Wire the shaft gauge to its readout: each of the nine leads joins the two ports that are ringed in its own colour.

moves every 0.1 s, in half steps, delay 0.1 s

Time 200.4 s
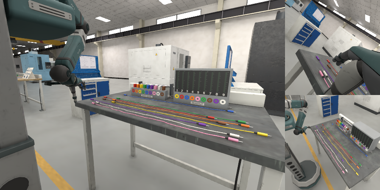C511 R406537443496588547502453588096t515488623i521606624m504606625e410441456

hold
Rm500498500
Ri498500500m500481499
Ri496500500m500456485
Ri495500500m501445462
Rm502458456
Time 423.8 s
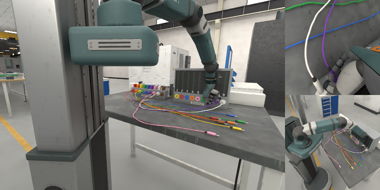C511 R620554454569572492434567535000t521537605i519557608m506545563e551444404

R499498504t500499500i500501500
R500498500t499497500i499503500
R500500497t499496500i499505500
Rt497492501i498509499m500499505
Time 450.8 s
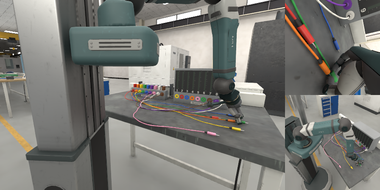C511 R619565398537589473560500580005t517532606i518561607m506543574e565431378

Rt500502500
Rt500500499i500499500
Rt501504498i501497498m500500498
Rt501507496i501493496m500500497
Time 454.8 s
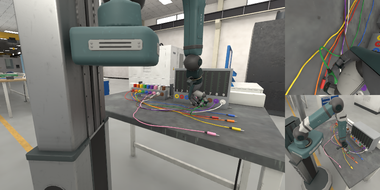C511 R580547412563573474472553580001t518535606i519557607m506545563e544405393

R521494578487468501500t501507497i501494497
R523494582487468501500t501508496i501493496
R525498586489468502500t501509496i501492496
R530506587489468502500t501510495i502491495
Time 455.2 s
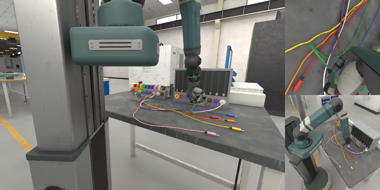C511 R584546429568572483453560565001t518535606i519557607m506545563e541408399

R535512586489470502500
R541522577490476500500
R544530570492480501500
R540526557494486501500
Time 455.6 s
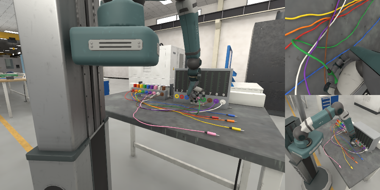C511 R592549448570571491440564548001t518535606i519557607m506545563e541419405

R533516547498492499500
R524508536
R517504524
R510502514t501509496i501492496
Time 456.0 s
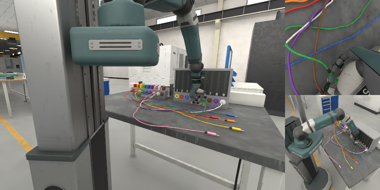C511 R599553459570571494437566541001t518535606i519557607m506545563e543430409

Rt501505498i500495498
Rt501504498i500496498
hold
hold
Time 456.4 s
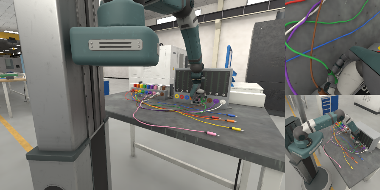C511 R601553461570571494437566541001t518535606i519557608m506545563e543432409

R502500501496500502500
R502500504494500505500
R504500505
R504500505
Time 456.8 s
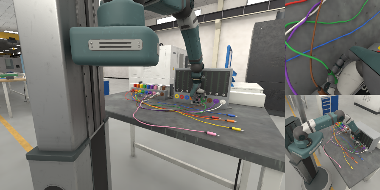C511 R601553461569572493436565540001t518535606i519557608m506545563e544434410

R504500505
R504500505
R502500504
R503500502
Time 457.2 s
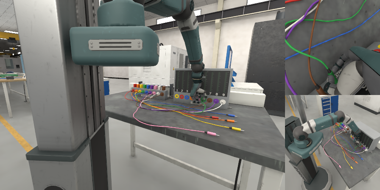C511 R602554462568573492435565540001t518535606i519557608m506545563e544435410

hold
hold
hold
R502498501t500508497i501493496m500500501
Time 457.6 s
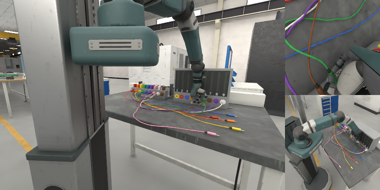C511 R602554463568573492435565540001t518535606i519557607m506545563e544436410

Rt501513493i502488493
R500498503t502519489i504483489
hold
Rm500500499
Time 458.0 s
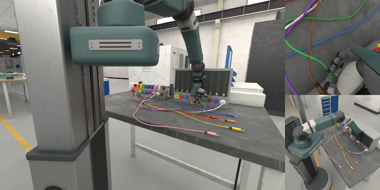C511 R602553463568573492435565540000t518535606i521556607m506545564e544435410

Rt503521487i503482486
R502498504t503523485i505480484
R504496505t504525483i506478482
R505496506
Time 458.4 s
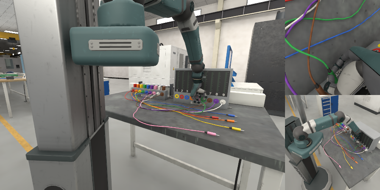C511 R602554463568573492435565540000t518536606i519556608m506545563e544436410

R506496509
R508494510t503524484
R508494510
R505496506500500500500
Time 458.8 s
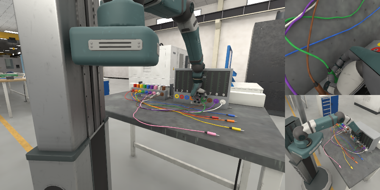C511 R603554464568573492435565539000t519536606i518556608m506545563e544437410

hold
hold
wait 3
R504496508
R506496512t502523484i506477480
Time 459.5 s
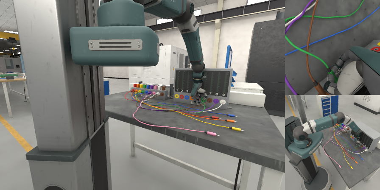C511 R603554464568573492435565539000t519536606i518556608m506545563e544438410

R510494514
R511492515
R515492517
R516492519t501523483i505478482
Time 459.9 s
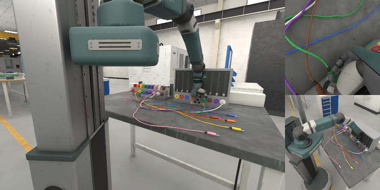C511 R603554465568573492435565539000t520537606i519556608m506545563e544439411

R515490517
R511488512
R514490512
R514494512
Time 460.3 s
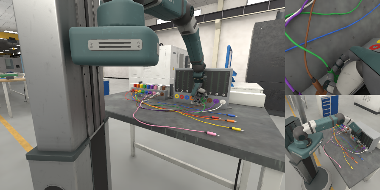C511 R605554466568573492434565539000t521537605i519557608m506545563e544440411

R512496514
R510498517
R507496517
R506494516t500518489i504482487
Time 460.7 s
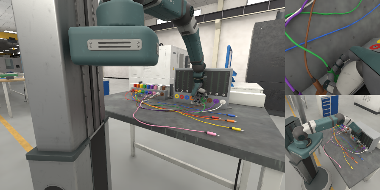C511 R605554466568573492435565539000t521537605i519557608m506545563e544441411

R503496509t500506497i501493497
R499498504t500499500i500501500
R499498502t500497500i500503500
R498500499t500495501i500505500
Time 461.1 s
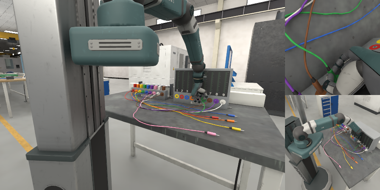C511 R604553466568573492435565539000t522536605i519557608m506545563e544439411

Rt498492502i499509499m500499505
Rt496491502i499506499m500498507
Rt497496500i499503500m500499509
Rt498500499m500500506
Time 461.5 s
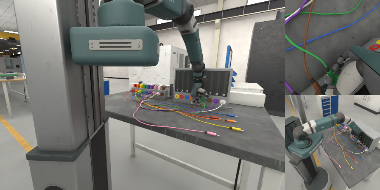C511 R604553466568573492435565539012t520528607i518565607m506543567e544439411

Rt499502499m500501504
R500498497
hold
Rm500500501
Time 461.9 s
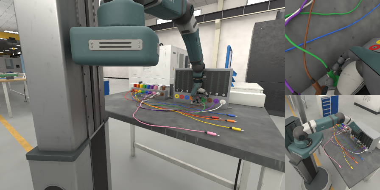C511 R604553466568573492435565539012t518528606i518566608m506544573e544439411

R497498500
R485488497500498500500
R471474492500496500500
R461464483
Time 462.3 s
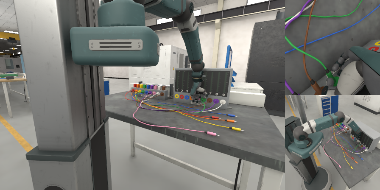C511 R602552465568573493435565539011t517528606i518566608m506543574e543437411

R455462466
R455466449506508499500
R456474438508518499500
R461484437511526498500
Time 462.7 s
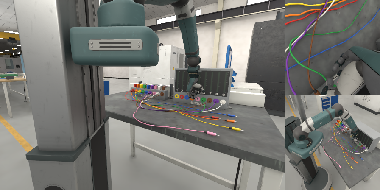C511 R592544457569572493437565543011t517528606i518566608m506543574e540421408

R468492441514530498500
R473498445516532499500
R475502448516532499500
R477502450518532498500
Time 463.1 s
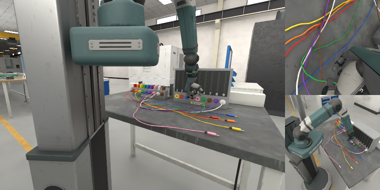C511 R585542443567573485450559563011t517528606i518566608m506543574e538410403

R479502449518532498500
R479502449517530500500
R480502452517530500500
R478504451520532499500
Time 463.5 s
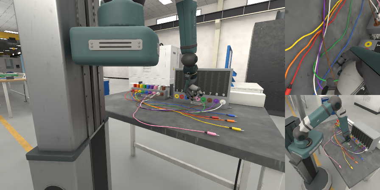C511 R580543432564575480468549581011t517528606i518566608m506543574e538405399

R478504451520532499500
R480502452519530501500
R481502450519530501500
R481504450520530499500
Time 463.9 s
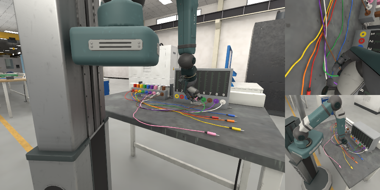C511 R575544422558578477488536593011t517528606i518566608m506543574e539404396

R478504451522530500500
R478502451522530500500
R480502452520528499500
R483504451520528499500
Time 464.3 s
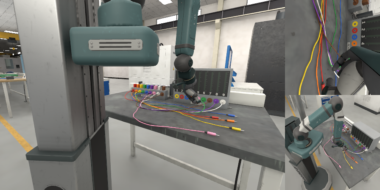C511 R570544411552582478510520598011t517528606i518566608m506543574e542405394

R482504453522528500500
R483502459519526501500
R485502465516520501500
R489502473513516499500
